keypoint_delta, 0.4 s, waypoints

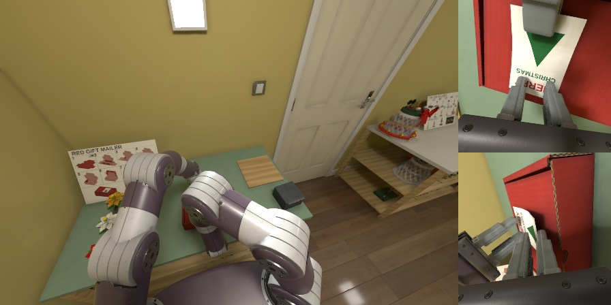R -84 680 363, -19 54 82, 12 84 -53, 12. L -112 686 450, 22 97 10, -95 24 -22, 29. Base. Camera 774, 0 66 75, 100 0 0

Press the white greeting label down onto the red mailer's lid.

R543477505500519491502516486 L520505498459499498470512501 B500500500
